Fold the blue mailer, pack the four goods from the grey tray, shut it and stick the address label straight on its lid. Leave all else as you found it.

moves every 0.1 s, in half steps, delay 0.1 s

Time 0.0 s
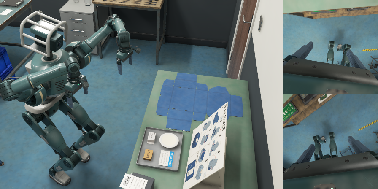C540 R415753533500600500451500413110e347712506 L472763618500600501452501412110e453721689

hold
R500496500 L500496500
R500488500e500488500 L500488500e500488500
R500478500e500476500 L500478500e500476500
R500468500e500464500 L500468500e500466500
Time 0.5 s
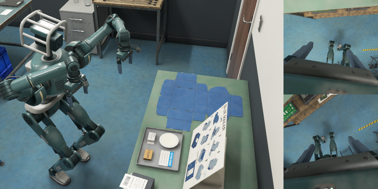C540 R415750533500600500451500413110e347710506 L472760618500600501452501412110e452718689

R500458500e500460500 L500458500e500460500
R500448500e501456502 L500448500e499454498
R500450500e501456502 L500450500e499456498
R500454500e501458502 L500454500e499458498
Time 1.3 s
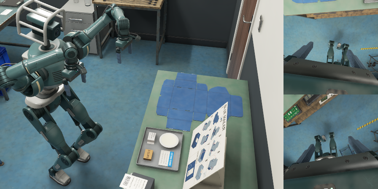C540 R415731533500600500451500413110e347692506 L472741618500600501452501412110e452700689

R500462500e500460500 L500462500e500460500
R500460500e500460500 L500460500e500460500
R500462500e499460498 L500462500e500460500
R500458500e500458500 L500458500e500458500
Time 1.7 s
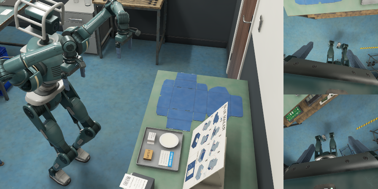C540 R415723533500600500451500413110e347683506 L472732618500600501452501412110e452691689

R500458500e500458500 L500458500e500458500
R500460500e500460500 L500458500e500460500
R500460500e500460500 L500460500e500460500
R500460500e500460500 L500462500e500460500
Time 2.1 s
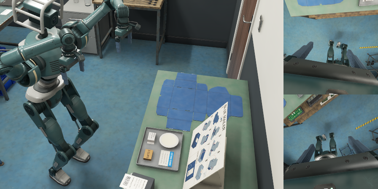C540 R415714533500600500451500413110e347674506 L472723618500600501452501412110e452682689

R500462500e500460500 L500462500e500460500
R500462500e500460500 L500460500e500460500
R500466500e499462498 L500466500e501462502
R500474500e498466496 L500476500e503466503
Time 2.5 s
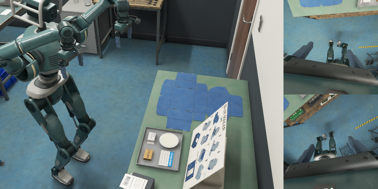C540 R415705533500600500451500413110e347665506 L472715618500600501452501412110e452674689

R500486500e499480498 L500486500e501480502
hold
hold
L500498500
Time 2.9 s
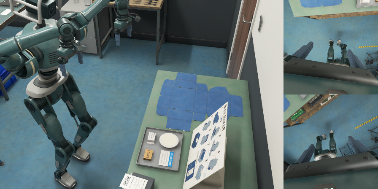C540 R415704533500600500451500413110e347663506 L472714618500600501452501412110e452671689

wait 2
L499500498
L496502495497500503500
L490506487494500507500
L485510478490500513500
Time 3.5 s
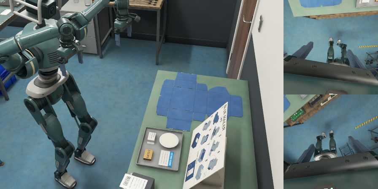C540 R415704533500600500451500413110e347663506 L472714617499600499452499412110e453672689

L476514469485500517500
L468514459479498524500
L459512452475498530500
L454508445473496535500
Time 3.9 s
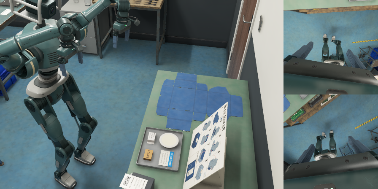C540 R415704533500600500451500413110e347663506 L466717610484598487454481413110e456676689

L449502439469492541500
L447492433467488546500
L447480433465486553500
L451468433464480560500
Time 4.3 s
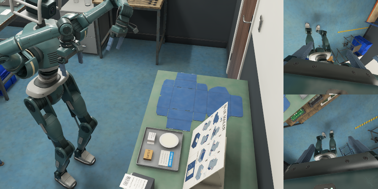C540 R415704533500600500451500413110e347663506 L455717596457583464471450419110e460684688

L461454432464474566500
R500500500 L477440434465470573500
L498430436470464579500
L523426441475458586500
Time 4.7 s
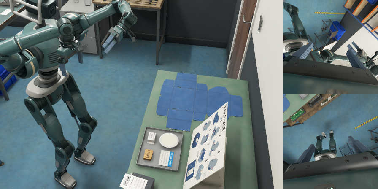C540 R415704533500600500451500413110e347663506 L448706582436542436518427434110e464695689

L553428446482454594500
L581440450490450603500
L605460455500448610500
L620488460508452615500
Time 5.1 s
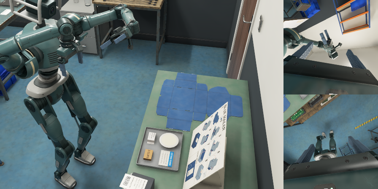C540 R415704533500600500451500413110e347663506 L460693570452492413581459459110e466707690

L628516465515456621500
L629546471519460626500
L622570481520462628500
L608586490520464628500
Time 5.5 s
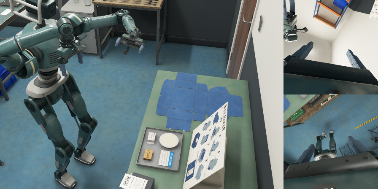C540 R415704533500600500451500413110e347663506 L487698563498480402588546489110e467715689

L592594499516464623500
L578600507513464618500e501524493
L564600515509462611500e503510490
L554592521505458602500e503506490
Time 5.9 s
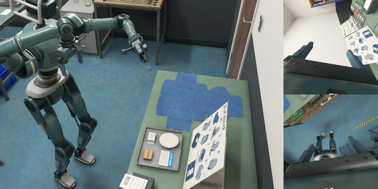C540 R415704533500600500451500413110e347663506 L506718564532507406518598513110e467719687

L541592526502456594500e503508490
L533586532500454589500e501506493
L524584538500452584500e501506493
L518578540498450579500e502500495
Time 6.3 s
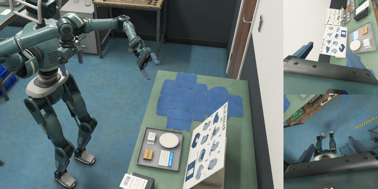C540 R415704533500600500451500413110e347662506 L514738570548536420447585507110e467721686

L510576541497450572500e501502497
L505570543499448565500e501506493
L499566546501448560500e503502490
L495560545501448556500e501500497
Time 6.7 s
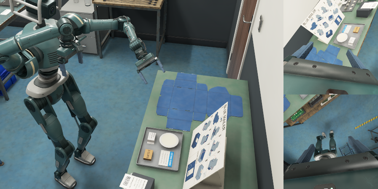C540 R415704533500600500451500413110e347663506 L516754579550561438415547478110e468721685

L490554543501448549500e501504493
L487548542503450544500e501504493
L484544541503452540500e501500497
L485538538503456533500
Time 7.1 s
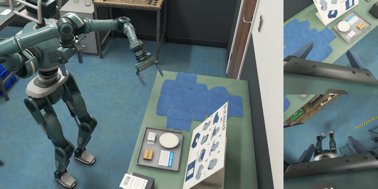C540 R415704533500600500451500413110e347663506 L514765589545579457418517445110e468722684

L485532537503458529500
L485526532506464526500
L486522529506468521500
L486518525505472517500
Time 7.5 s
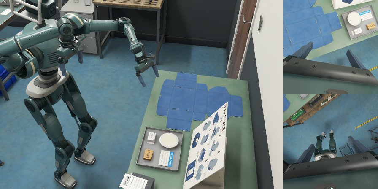C540 R415704533500600500451500413110e347663506 L511771596538588472436504423110e468723683

L487516521503476514500
L492512516502482510500
L494508511503488507500
L497504508502492506500
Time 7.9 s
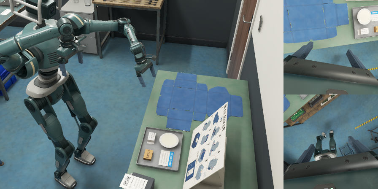C540 R415704533500600500451500413110e347663506 L508774601534592480449500414110e468723683

hold
hold
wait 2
R502504504502502499500
R504508509506506498500
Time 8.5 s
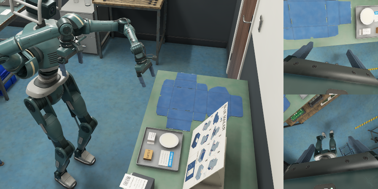C540 R415704533500600500451500413110e347663506 L508775601532593482451500413110e468723683

R508510514510512498500
R509514518514516498500
R512518523516520498500
R514520529521524498500
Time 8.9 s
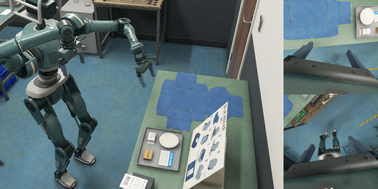C540 R417707537502600508443508418110e348665505 L508775601532593482451500413110e468723683

R515520537525530498500
R517520541530536499500
R518520544533540502500
R520520548536544505500
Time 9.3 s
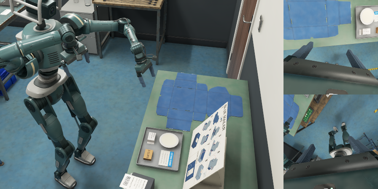C540 R420711545507596526425522437110e348668502 L508775601532593482451500413110e468723683

R521516552541548509500
R522512554547554513500
R526508552551558518500
R527506551553562524500
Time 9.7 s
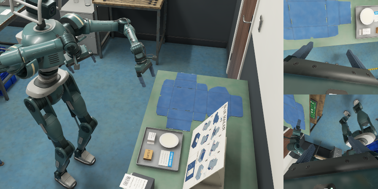C540 R425714556515585551407529478110e349673499 L508775601532593482451500413110e468723683

R530502548556566531500
R533496543560566536500e498532479
R533492534564568541500e497536477
R536492524567570548500e494534481
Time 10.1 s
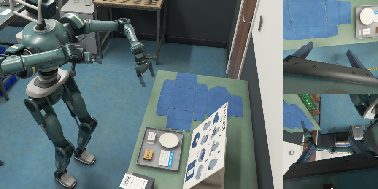C540 R432714566528563573406503533110e349679495 L508775601532593482451500413110e468723683

R540492514571570553500e495534483
R543496504574570559500e493534483
R544500491578570563500e491534484
R543508478578568565500e491536484
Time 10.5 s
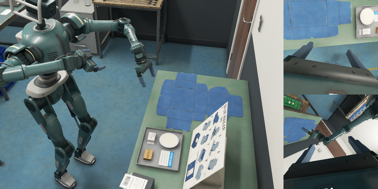C540 R441713569549537579444443560110e347686492 L508775601532593482451500413110e468723683

R542518466581568566500e489536485
R536528457584568567500e488536487
R533540448584568567500e487536488
R528550441586568567500
